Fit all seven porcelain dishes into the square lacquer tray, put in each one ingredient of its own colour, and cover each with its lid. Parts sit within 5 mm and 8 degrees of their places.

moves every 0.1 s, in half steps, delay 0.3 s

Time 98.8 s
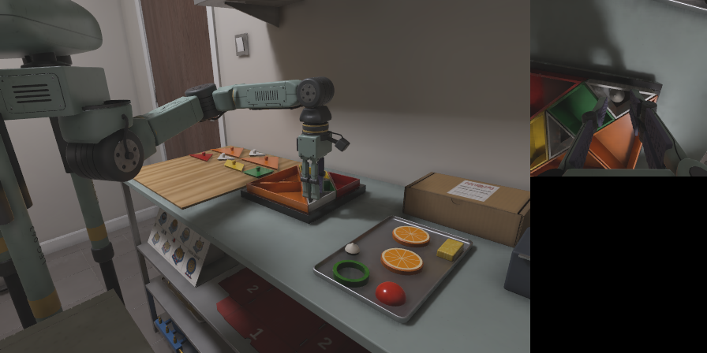C519 R529575438500600500440500420036e454520487

R500494500500500500506
R502484494
R506468479500498500500
R510460457500496500500
R515468425500494500500
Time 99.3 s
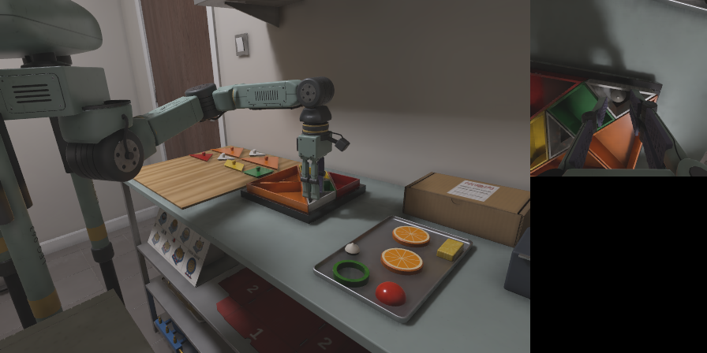C519 R529575438500600500440500420037e454520487

R521482398500494500500
R525494382500494500500e578492445
R527498377500492500500
R527500377500492500500
R526502379498492499500
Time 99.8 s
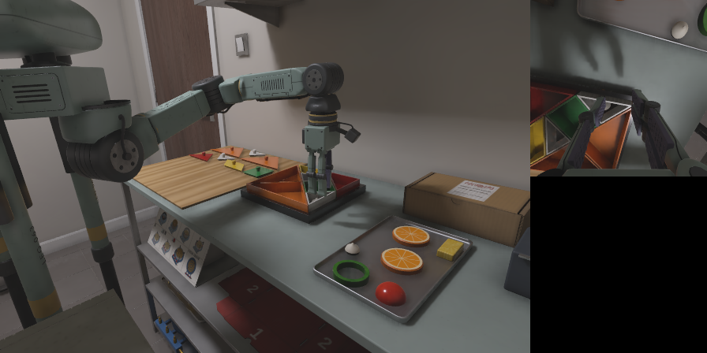C519 R532567423500600500443500418042e463514480

R523510396498494499500
R518520416500494500500
R512530449
R506536473
R502528492499500498500
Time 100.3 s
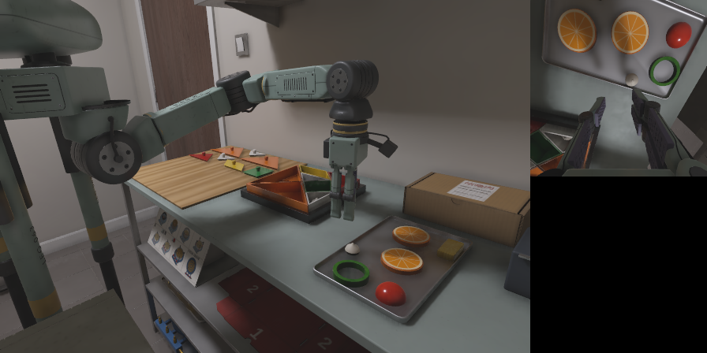C519 R539568392499600500448500414042e483513462

R500518500
hold
hold
hold
hold
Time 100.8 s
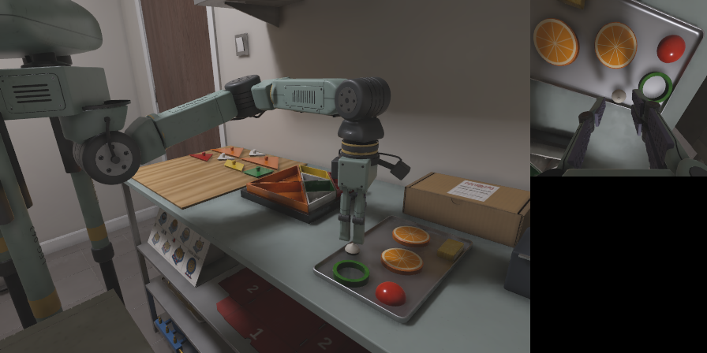C519 R541575385500600500450500413042e487515457

R500500500
R500502500
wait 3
R500504500
R501510498
R501520498
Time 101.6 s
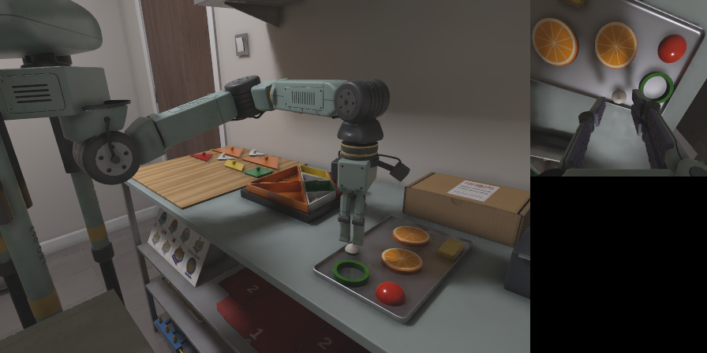C519 R541575385500600500450500413042e487516457

R501530498
R500536500
R500534500
R500524500
R500514500
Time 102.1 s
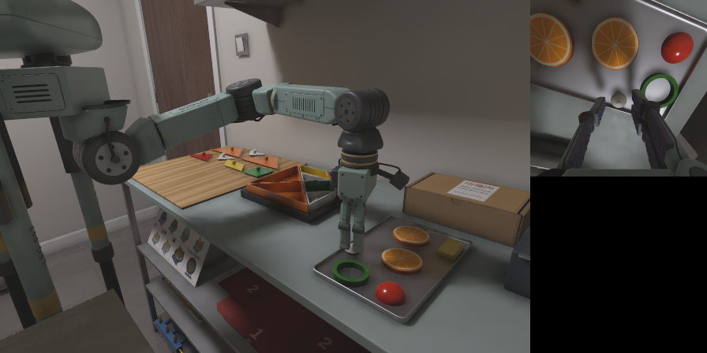C519 R541579384500600500450500413042e488517457

R500506500
R500502500
R500500500500500500484
hold
hold
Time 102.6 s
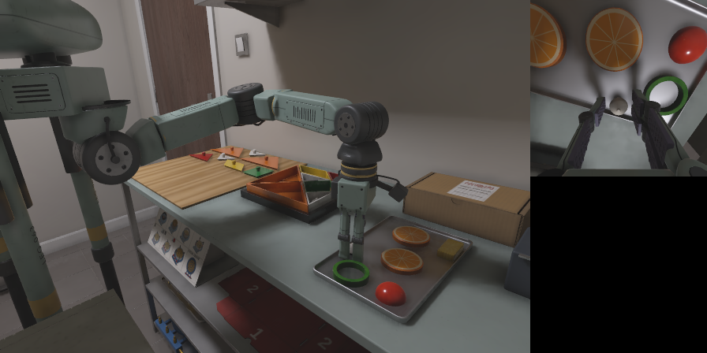C519 R541585384500600500450500413042e488520457

hold
hold
hold
hold
R500500500500500500497
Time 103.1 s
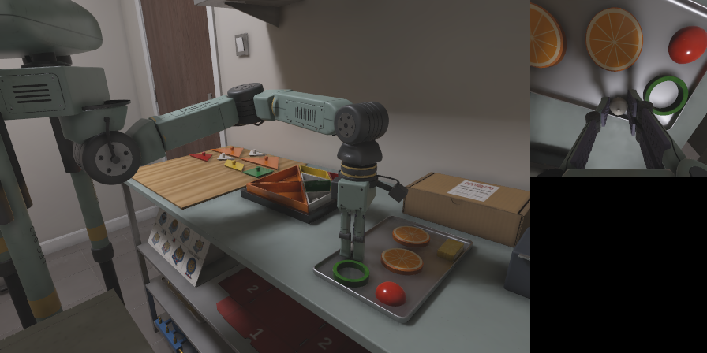C519 R541585384500600500450500413027e488520457

R500500500500500500496
R500500500500500500508
hold
R500500500500500500490
R500500500500500500509
hold
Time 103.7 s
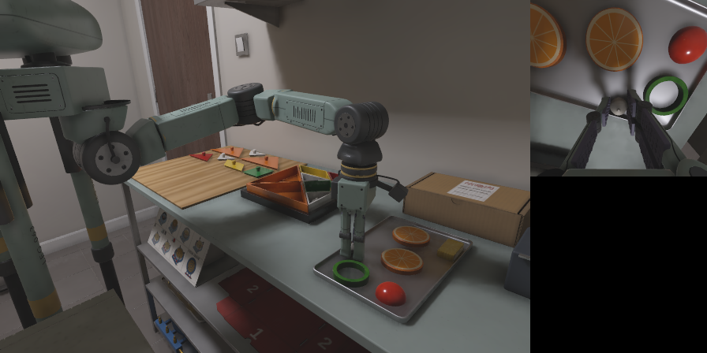C519 R541585384500600500450500413026e488520457

hold
R500494500
R500482500
R499460504
R499440510
R497432532
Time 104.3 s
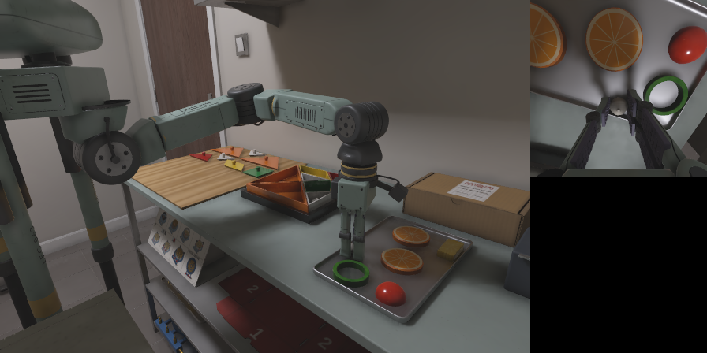C519 R541584384500600500450500413027e488520457

R493438560499498502500
R491458591
R488480615500498500500
R485496625500498500500
R484500629500498500500e432512564
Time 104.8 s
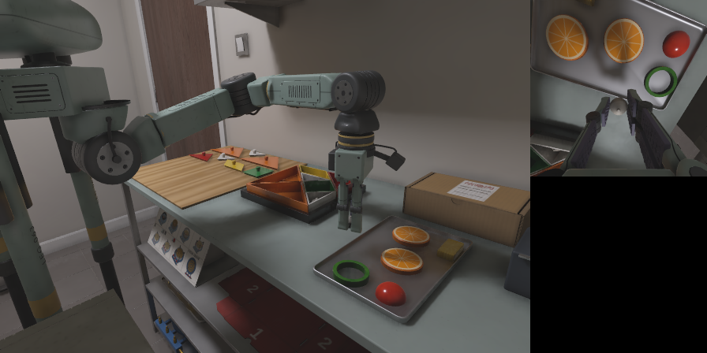C519 R540572389500600500450500413027e483513461

R486500631502496501500e431518559
R486500631e431514551
R486500631502498501500e434510544
R486500629e435506538
R486500631500498500500
